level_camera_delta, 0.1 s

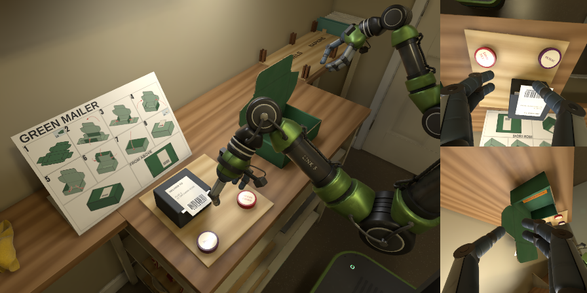R 384 491 964, -64 74 -19, 28 0 -96, 27, tips 0 -23 145, 12 22 146, -12 21 146. L 25 596 473, -9 99 10, -69 1 -72, 63, tips 0 41 145, 12 -40 146, -12 -39 147. Base. Camera 720, 1 68 73, 100 -1 0

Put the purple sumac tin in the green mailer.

R500500500500500500500t500499500i500500500m500500500 L459512436495500496501t500500500i500500500m500500500 B500500500
